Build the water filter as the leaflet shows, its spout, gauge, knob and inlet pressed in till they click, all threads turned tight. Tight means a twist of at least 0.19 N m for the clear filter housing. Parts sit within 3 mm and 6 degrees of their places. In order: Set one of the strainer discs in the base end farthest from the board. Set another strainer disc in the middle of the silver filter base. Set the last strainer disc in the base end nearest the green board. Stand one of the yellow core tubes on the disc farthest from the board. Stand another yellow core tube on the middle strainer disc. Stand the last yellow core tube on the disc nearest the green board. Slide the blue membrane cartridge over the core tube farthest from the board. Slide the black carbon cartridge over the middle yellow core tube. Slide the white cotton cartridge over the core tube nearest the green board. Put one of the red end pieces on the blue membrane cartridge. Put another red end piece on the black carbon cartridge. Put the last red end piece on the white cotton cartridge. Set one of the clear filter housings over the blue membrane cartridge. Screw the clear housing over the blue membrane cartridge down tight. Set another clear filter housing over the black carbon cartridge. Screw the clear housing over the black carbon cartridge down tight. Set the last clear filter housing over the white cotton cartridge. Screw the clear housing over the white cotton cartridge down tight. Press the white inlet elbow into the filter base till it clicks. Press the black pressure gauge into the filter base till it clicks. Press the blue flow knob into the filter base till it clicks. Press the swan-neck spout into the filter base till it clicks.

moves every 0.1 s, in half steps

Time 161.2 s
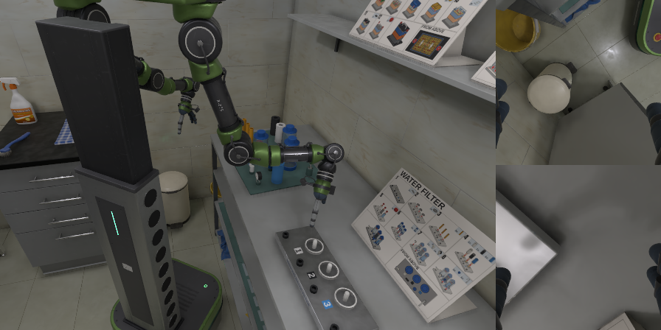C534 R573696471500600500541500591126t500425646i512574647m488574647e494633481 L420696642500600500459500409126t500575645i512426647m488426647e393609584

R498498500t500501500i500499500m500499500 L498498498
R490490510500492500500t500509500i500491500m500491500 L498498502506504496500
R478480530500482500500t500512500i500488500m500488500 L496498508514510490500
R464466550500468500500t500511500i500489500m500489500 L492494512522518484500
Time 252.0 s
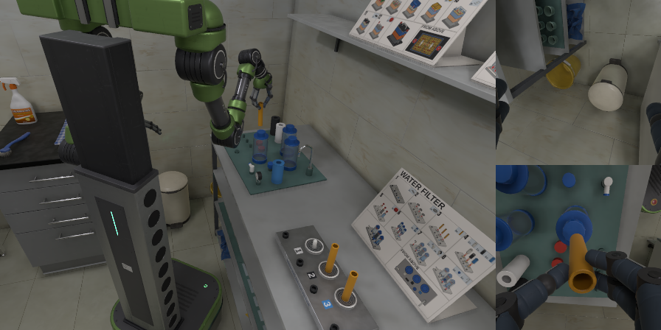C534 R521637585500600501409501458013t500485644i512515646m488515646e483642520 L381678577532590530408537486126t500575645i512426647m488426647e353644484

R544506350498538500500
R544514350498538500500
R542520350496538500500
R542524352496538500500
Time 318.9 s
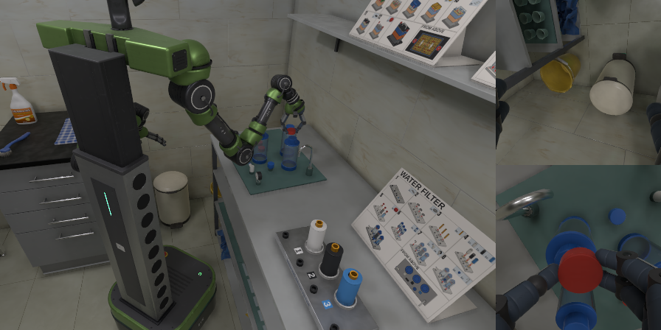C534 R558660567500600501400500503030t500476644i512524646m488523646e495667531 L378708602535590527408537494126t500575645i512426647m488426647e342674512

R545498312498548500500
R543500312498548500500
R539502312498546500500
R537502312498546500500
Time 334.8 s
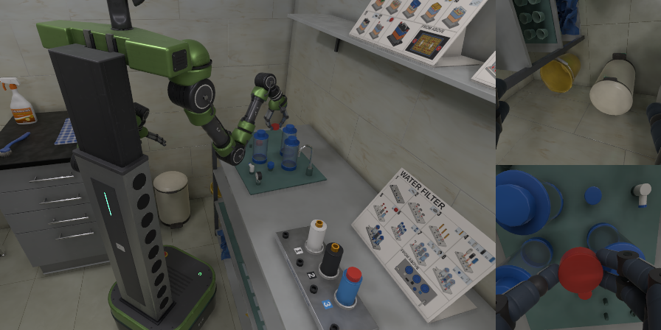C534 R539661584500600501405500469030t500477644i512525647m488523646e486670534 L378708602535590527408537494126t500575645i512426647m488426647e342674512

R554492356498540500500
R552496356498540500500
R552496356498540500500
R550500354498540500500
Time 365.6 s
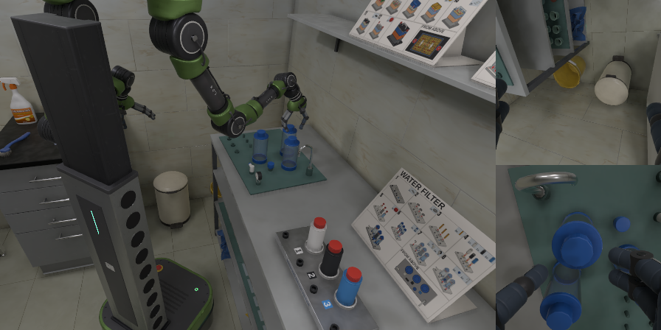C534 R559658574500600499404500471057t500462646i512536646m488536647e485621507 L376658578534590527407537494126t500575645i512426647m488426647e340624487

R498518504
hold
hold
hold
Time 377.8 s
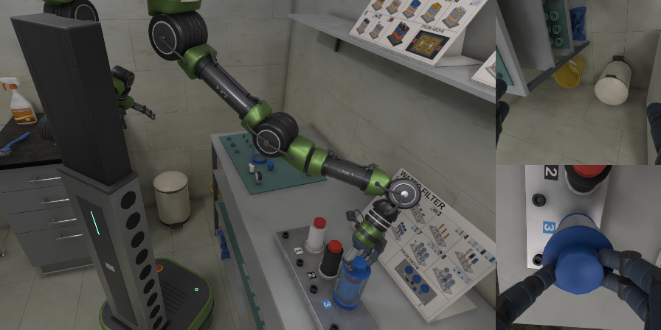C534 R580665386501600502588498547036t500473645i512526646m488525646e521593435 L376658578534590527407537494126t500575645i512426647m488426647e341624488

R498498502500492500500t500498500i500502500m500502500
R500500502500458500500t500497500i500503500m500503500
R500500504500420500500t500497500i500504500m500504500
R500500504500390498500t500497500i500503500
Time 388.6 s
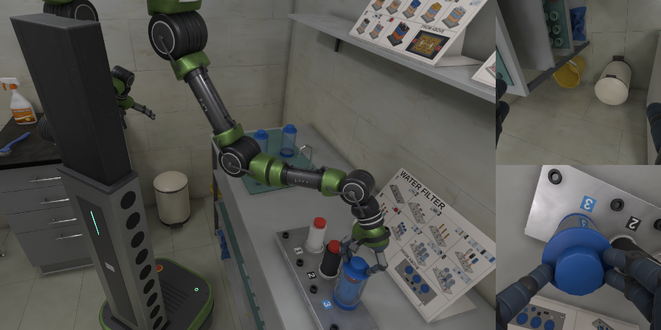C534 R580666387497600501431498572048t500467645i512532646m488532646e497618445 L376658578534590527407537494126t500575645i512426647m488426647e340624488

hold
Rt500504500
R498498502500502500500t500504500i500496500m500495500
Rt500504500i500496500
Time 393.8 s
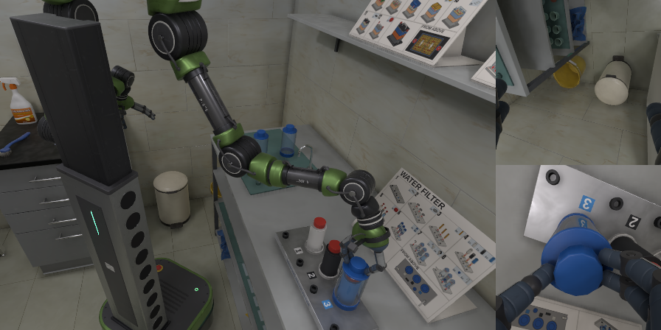C534 R580666387497600501436497576039t500471645i512527646m488527646e497618445 L376658578534590527407537494126t500575645i512426647m488426647e340624488

R498500500500612500500t500520493i500486496m500486496
R498498500498628500500
R498498502498634500500t500519494i500486496m500487496
R498498502498636502500
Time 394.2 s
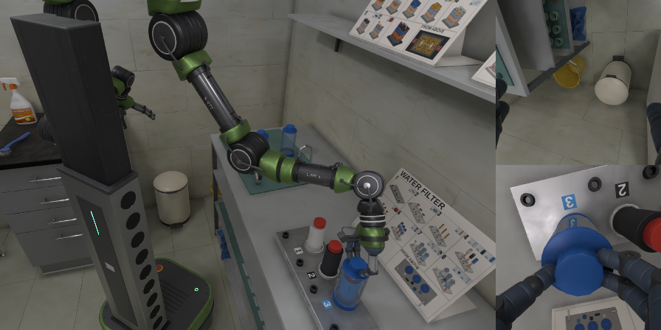C534 R580666386499600503484496599035t500473644i512526646m488525646e504613444 L376658578534590527407537494126t500575645i512426647m488426647e341624488

R498498502498638502500
R498498502498638502500
R498498502498638502500
R498498502498632502500
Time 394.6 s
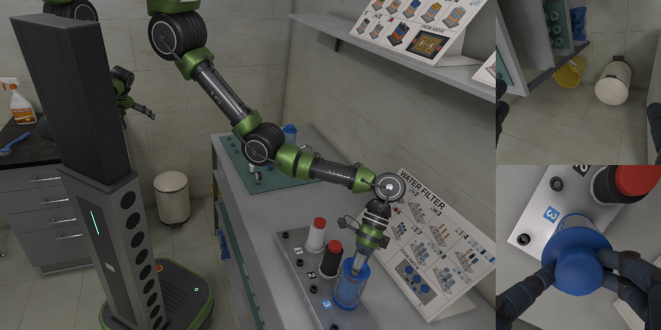C534 R580667386501600503562496578035t500473645i512525646m488525646e515602439 L376658578535590527408538494126t500575645i512426647m488426647e341624488

R498496502498598502500
hold
R498496502500524502500
hold
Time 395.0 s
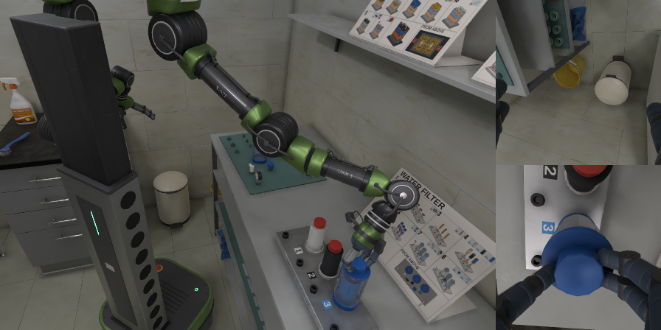C534 R580667386502600502588498547035t500473645i512525646m488525646e521593435 L376658578534590527407537494126t500575645i512426647m488426647e340624488

hold
hold
Rt500514496i500489498m500490498
R500496502t500505499i500496499m500497499
Rt500499500i500501500m500501500
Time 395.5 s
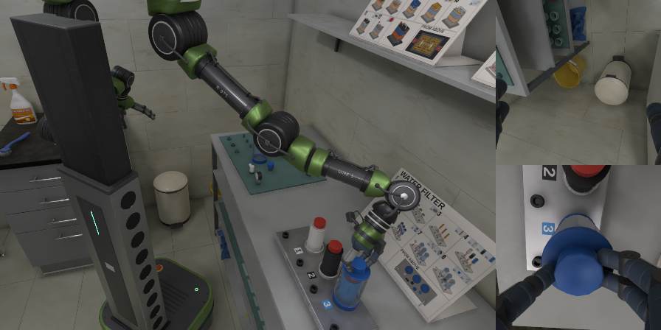C534 R580667386502600502589498545035t500473645i512525646m488525646e521593434 L376658578534590527407537494126t500575645i512426647m488426647e341624488

R500498502500492500500t500498500i500502500m500502500
R500498502500458500500t500498500i500504500m500503500
R498498502500420500500t500498500i500504500m500504500
R496498502500388500500t500498500
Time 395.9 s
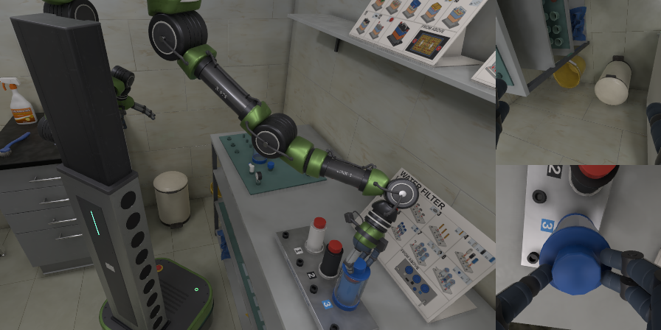C534 R581667387501600503580497560043t500468645i512529646m488528646e519596436 L376658578534590527407537494126t500575645i512426647m488426647e341624488

R496498502500372500500
R494498500498366500500
R494498500498364500500
R494498500498364500500
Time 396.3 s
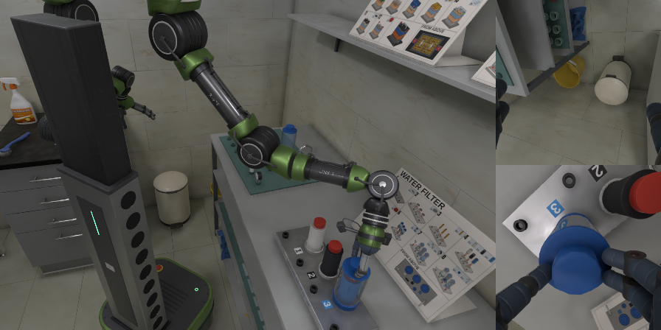C534 R581667387500600504531496595046t500467645i512530646m488530646e509609442 L376658578534590527407537494126t500575645i512426647m488426647e341624488

R496498498498364500500
R496498498498362498500t500501500i500501500m500501500
R498498498498370498500
R498498498498404496500
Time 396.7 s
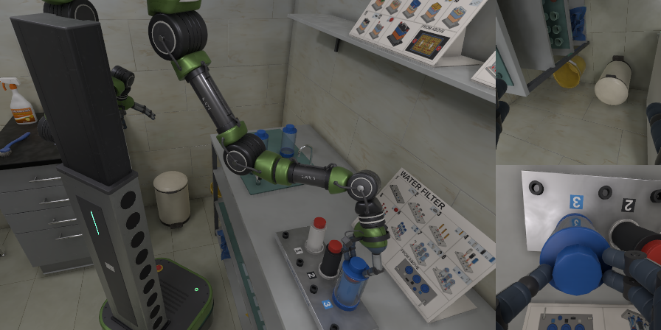C534 R580666387497600502450496587046t500468645i512531646m488530646e499617445 L376658578534590527407537494126t500575645i512426647m488426647e340624488

Rt500499500m500501500
Ri500501500
hold
R498498500500498500500m500501500
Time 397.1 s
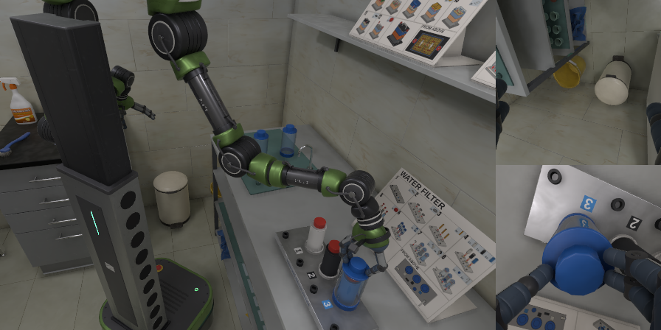C534 R581666386498600501431498573047t500467645i512532646m488531646e497618445 L376658578534590527407537494126t500575645i512426647m488426647e340624488

Rm500501501
hold
Rt500504501i500497501m500497501
Ri500496500m500495500
R498498502t500504500i500496500m500495500
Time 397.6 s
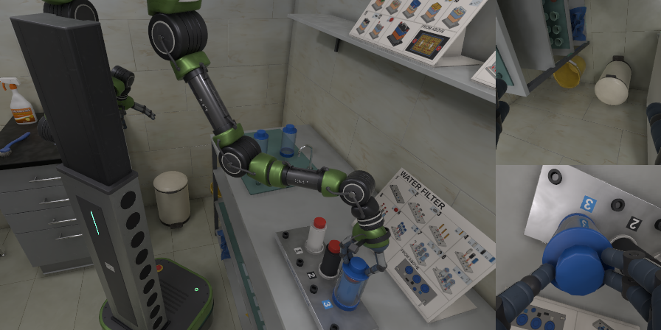C534 R581666386497600501431498573042t500470646i512529646m488529647e497618444 L376658578534590527407537494126t500575645i512426647m488426647e340624488

Rt500506500i500495500m500494500
Ri500495500
R498498502500502500500t500504499i500498500m500497499
R498500502500508500500t500511496i500493498m500491497
R498500502500542500500t500518493i500488496m500486495
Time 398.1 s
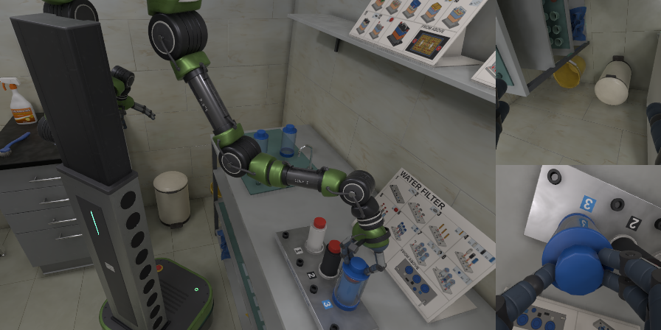C534 R580666387497600501432498573037t500472645i512527647m488526647e497618445 L376658578534590527407537494126t500575645i512426647m488426647e340624488

R498498500500580500500t500518494i500488496m500487496
R498498502500612500500t500518494i500488497m500487496
R498498502500628500500t500518494
R498498502498634500500i500488497m500486496
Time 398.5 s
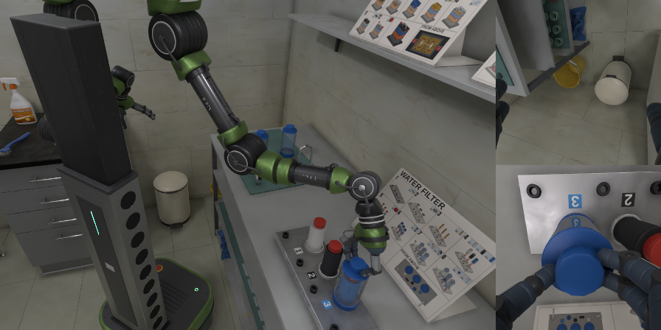C534 R580667386498600503475496597035t500473645i512526646m488525646e502615444 L376658578534590527407537494126t500575645i512426647m488426647e341624488

R498498502498638502500
R498498502498638502500
R498498502498638502500
R498498502498638502500
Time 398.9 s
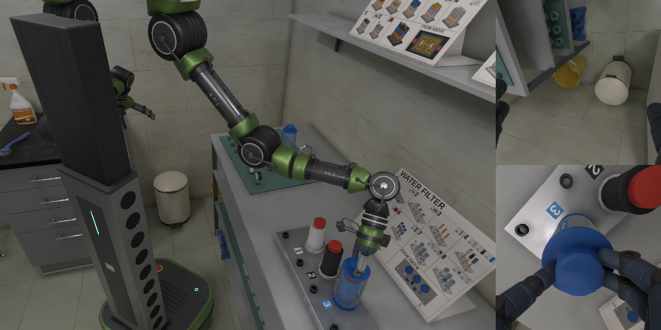C534 R580667386501600504547497588035t500473645i512526646m488525646e512606441 L376658578535590527408538494126t500575645i512426647m488426647e341624488

R498498502498632502500
R498496502500598502500
hold
hold
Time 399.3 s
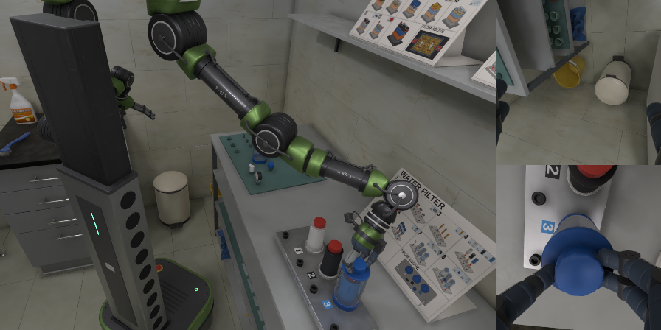C534 R580667386502600502587497549035t500473645i512526646m488525646e521593435 L376658578535590527408537494126t500575645i512426647m488426647e340624488

hold
R500496502500504500500
hold
hold
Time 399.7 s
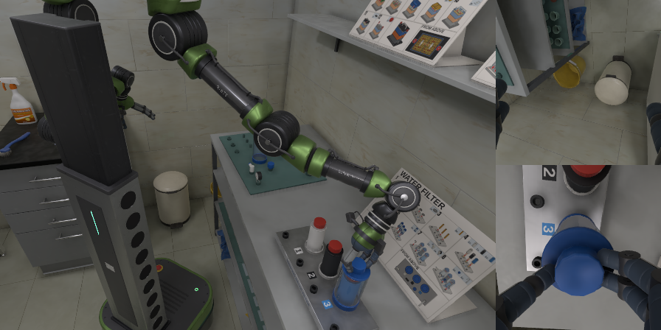C534 R580667386501600502589498545035t500473645i512526646m488525646e521592434 L376658578534590527407537494126t500575645i512426647m488426647e341624488

hold
Rt500514496i500491497m500490497
R500496502500498500500t500505499i500497499m500497499
Rt500499500i500501500m500501500
R500496502500490500500t500498500i500502500m500502500
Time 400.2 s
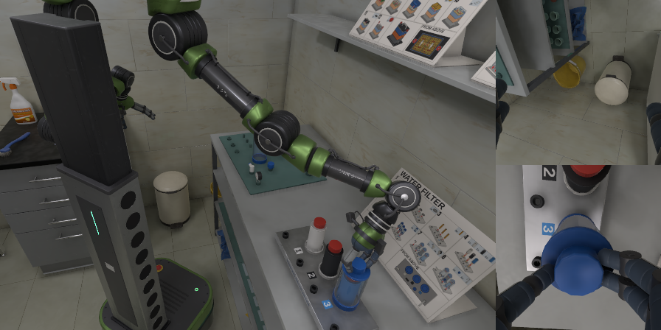C534 R580667386501600502589498545038t500471645i512527646m488526646e521592434 L376658578534590527407537494126t500575645i512426647m488426647e341624488

R500498502500458500500t500497500i500503500m500503500
R500498502500418498500t500497500i500504500m500504500
R498498502500386498500
R496498502498368500500
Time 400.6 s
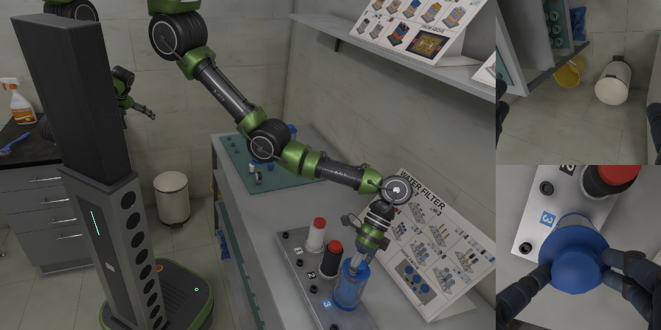C534 R581667387501600504562496578045t500468645i512530646m488530646e517600438 L376658578534590527407537494126t500575645i512426647m488426647e341624488

R494498502498362500500
R494498500498360500500
R496498500498360500500
R496498498498360498500
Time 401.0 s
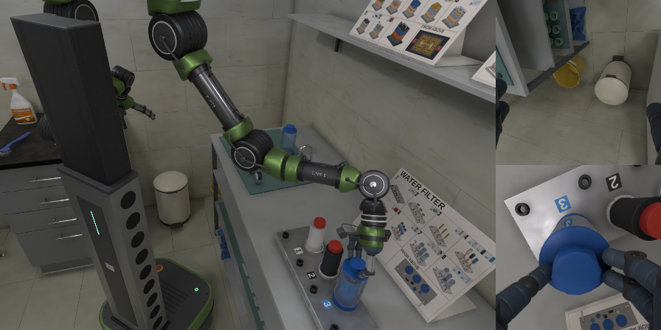C534 R581667387498600504501496600046t500468645i512531646m488530646e506612444 L376658578534590527407537494126t500575645i512426647m488426647e340624488

R496498498498360498500i500501500m500501500
R496498498498366498500
R498498498498402496500
R498498498498442496500m500501500
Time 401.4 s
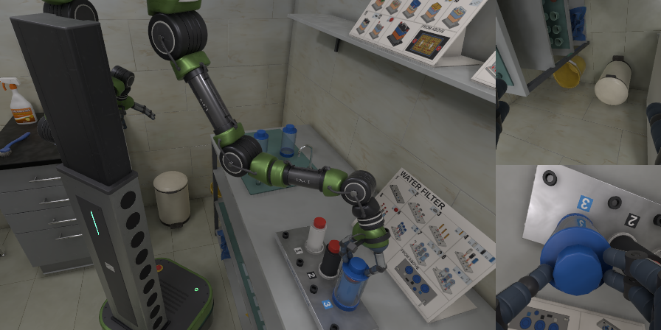C534 R580667387497600501432497573047t500468645i512531646m488531646e498618445 L376658578534590527407537494126t500575645i512426647m488426647e340624488

hold
hold
R498498500t500499500i500501500m500501500
hold
Rt500504500i500497500m500496500
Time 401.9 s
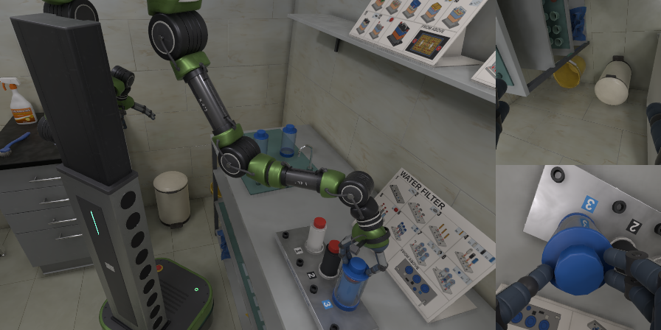C534 R581667387498600501427498569048t500467645i512532646m488532646e496618444 L376658578534590527407537494126t500575645i512426647m488426647e340624488

R498498500500502500500i500496501
hold
Rt500504500i500496500m500496500
Rt500504501i500495500m500496501
R498498502500502500500t500506499i500495499m500496499
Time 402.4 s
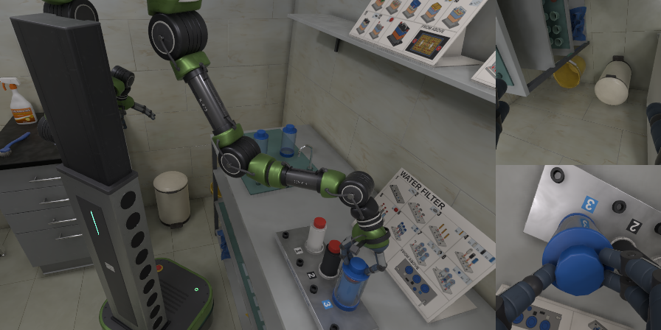C534 R581667386498600501428498569038t500472645i512527647m488527647e497618444 L376658578534590527407537494126t500575645i512426647m488426647e340624488

R498498502500508500500t500512496i500490497m500491497
R498500502500540500500t500518493i500486495m500486495
R498498502500578500500m500487496
R498498502500610500500t500519494i500485496m500486496
